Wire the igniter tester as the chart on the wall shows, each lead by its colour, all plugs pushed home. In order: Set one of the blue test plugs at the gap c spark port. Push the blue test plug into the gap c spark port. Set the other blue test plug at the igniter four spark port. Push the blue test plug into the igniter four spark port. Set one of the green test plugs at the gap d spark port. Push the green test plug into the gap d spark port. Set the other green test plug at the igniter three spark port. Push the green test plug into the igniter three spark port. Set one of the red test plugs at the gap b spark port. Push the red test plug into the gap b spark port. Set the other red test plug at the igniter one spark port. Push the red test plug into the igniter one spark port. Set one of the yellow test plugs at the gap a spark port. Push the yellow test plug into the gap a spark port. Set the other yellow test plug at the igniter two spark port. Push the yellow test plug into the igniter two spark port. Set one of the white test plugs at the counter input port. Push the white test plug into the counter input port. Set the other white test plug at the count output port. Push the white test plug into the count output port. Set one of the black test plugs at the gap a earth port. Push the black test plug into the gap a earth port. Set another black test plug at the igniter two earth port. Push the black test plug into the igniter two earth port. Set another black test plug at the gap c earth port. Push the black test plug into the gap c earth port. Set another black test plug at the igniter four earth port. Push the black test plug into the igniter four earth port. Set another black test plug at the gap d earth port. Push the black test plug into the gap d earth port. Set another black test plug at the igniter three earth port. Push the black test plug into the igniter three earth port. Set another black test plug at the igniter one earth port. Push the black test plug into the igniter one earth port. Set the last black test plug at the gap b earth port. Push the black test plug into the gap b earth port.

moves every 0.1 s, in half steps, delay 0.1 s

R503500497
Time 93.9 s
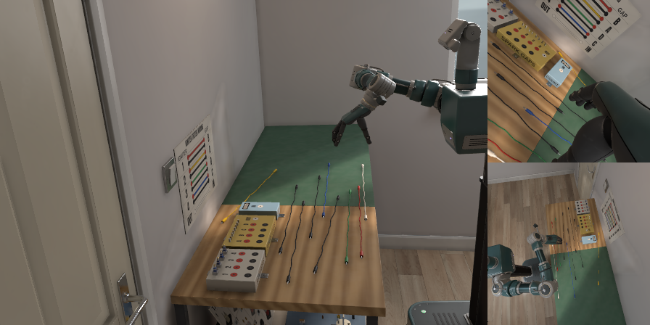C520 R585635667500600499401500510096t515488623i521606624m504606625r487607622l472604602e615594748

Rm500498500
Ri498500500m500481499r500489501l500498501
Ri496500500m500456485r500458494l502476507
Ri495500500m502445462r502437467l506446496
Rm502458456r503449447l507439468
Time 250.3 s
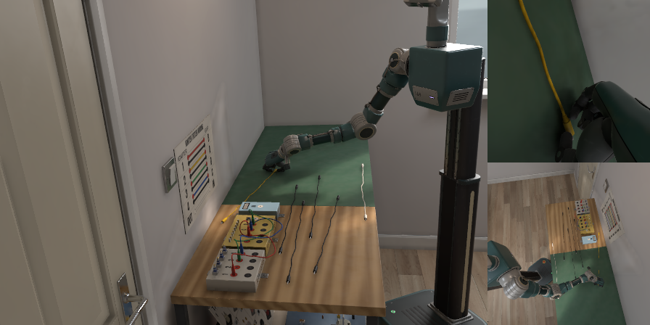C520 R519706790513582556403499525009t517530606i518564607m507543574r490540566l478539559e618650761

hold
Rt501502500i501495500
hold
R504500499t500502500i500496500
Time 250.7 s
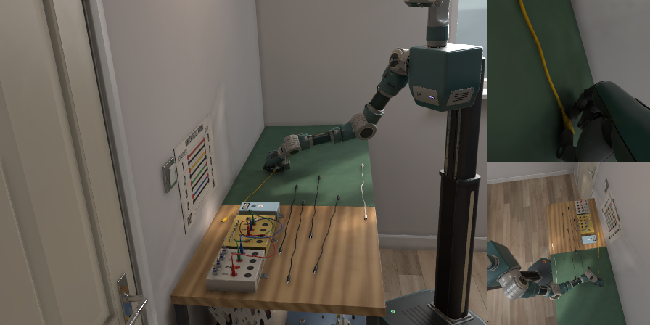C520 R519706790513582556403499525002t517534606i519558607m507543574r490540566l478539559e618650761

Rt500503500i500496501
Rt500499500i500499500
Rt501501498i501498498m500500499r500500499l501500499
Rt501504497i501496497m500500497r500500497l501500497
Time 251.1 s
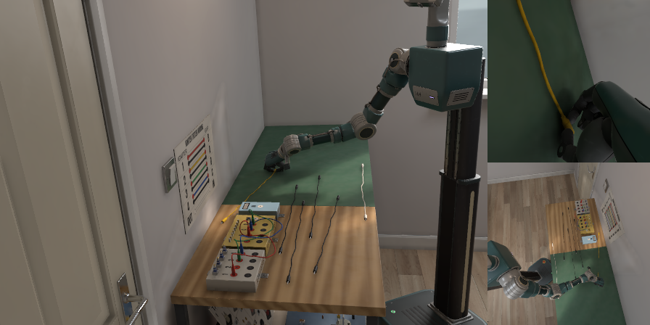C520 R519706790513582556403499525001t517534606i519557607m507544573r490540566l479539559e618650761

Rt501505497
Rt501505498i501495499m500500497r500500497
Rm500500497r500500497l501501498
Rt501506498m500500497l501501498
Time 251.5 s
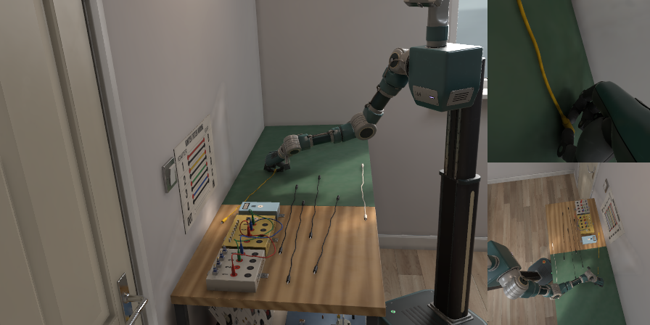C520 R519706790513582556403499525001t518535606i519556607m507544569r490540562l479540555e618650761

Ri501494498m500500497r500500497l500500498
R504496500m500500497r500500497l500500498
R504488500
R506474504i500494497m500500497r500501498l500501498
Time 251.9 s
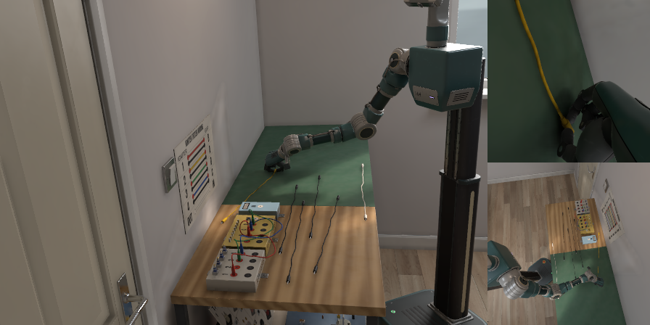C520 R519705790514582556403499525000t518534606i520556608m507544566r490540559l479540553e619650761

R507462508t501505498i500496498m500500497r500501498
R516456515500502500500t500503499i499498499m500501498
R526454524500506500500i500498499m500501501r499502500
R541460536500508500500r499501501l500500501
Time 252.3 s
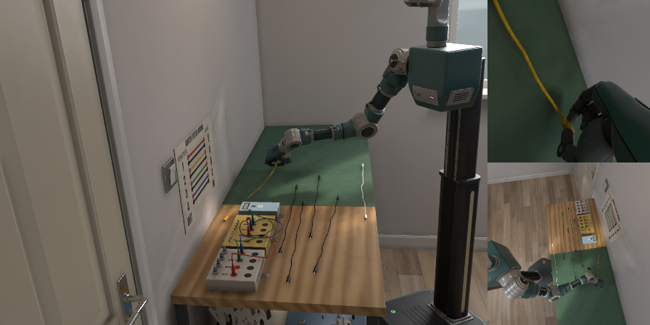C520 R523696794515582555404499527001t517534607i519556608m507544564r490541557l479541552e622650765

R556466547500512500500t501503498m500500502
R574476549500514500500
R590482546500518500500
R603486536502520499500m500500501r500500501l501499501
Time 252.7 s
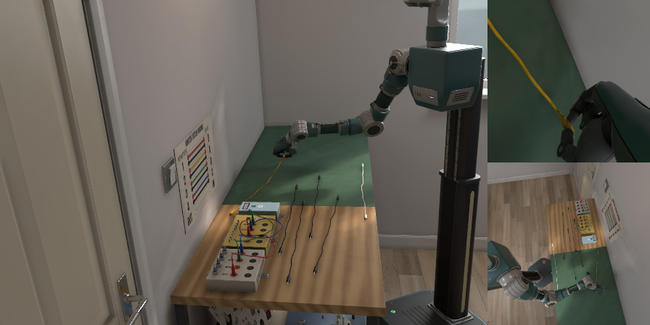C520 R536692803519582554406499535001t518534606i519556608m507544566r490542558l478541553e634651771

R609490523501522497500t500504498i500497498
R612496509499524498500t500505498i501496498m500500499r500501499l501500500
R611502501500524500500m500500498r500501498l500501498
R606510497502520499500t501506497i501495497m500500497e576506493
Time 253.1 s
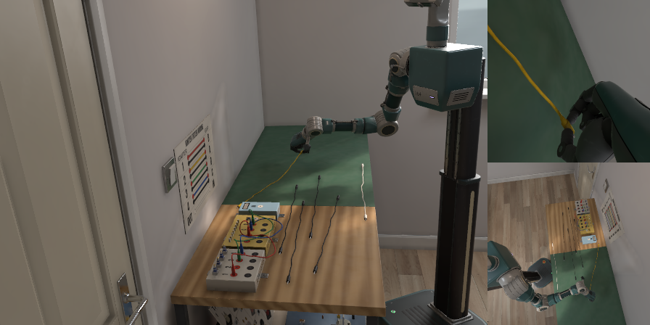C520 R562692806529582549414499551001t517535606i519556608m507544565r490542558l478541552e651653772

R594518495501516497500i501494497m500501498r500501498e569502491
R579530494499514498500e559502487
R564538493500510500500
R547542495502506499500t500504498i500496498
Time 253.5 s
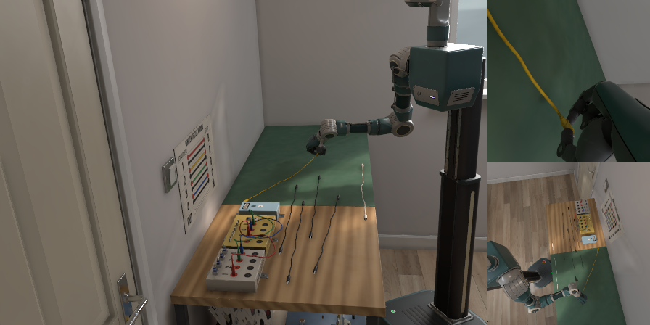C520 R578698805533582547419499558001t518535606i519556608m507545563r490543557l478541551e664653769

R531542497t500503499i500497499m500499501r500500501l500500501
R518538497m500499502r500499502
R507528497m500499503l501499502
R503518497
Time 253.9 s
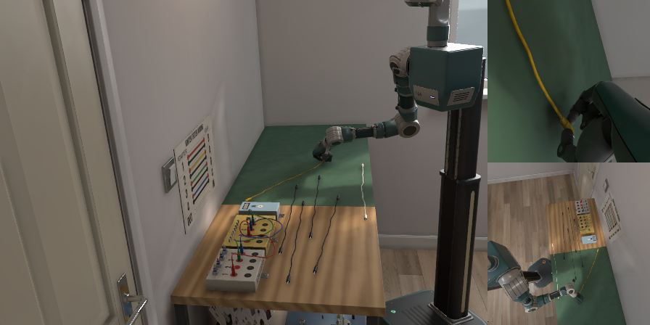C520 R581705805534582547419500559001t518534607i519556608m507544565r490542558l478541553e668654766

hold
hold
hold
hold
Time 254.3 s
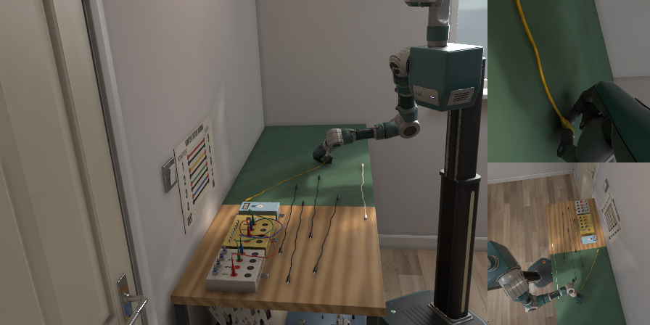C520 R581706805534582547419499559001t518534607i519556608m507544566r490542559l479540553e668654766

hold
R500498500
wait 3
Rt500502499i500498499
Rt499500500i500499500
Rt500499500i500501500
Rt500498500i500502500
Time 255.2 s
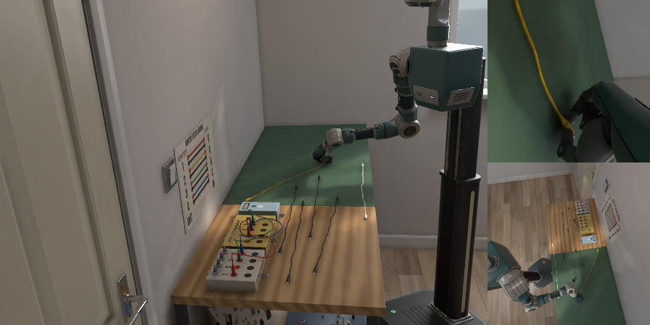C520 R581706805534582547419499559002t517534607i518557608m507544566r490542559l479540553e668654766

Rt501497500i500503500
Rt500497500i499504500
Rt500496500i499507500m500499504r500500502l500499502
Rt500498500m500500506l500499504
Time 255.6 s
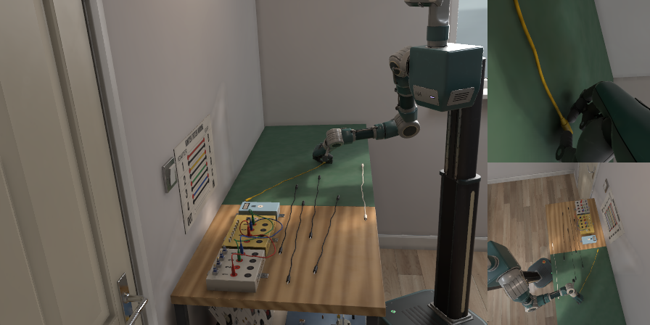C520 R581706805534582547419499559008t517529607i518563608m507543568r490542560l479540554e668654766

Rm499500506
Rr500500502l500500504
Rm500500502l500500502
Rr500500502
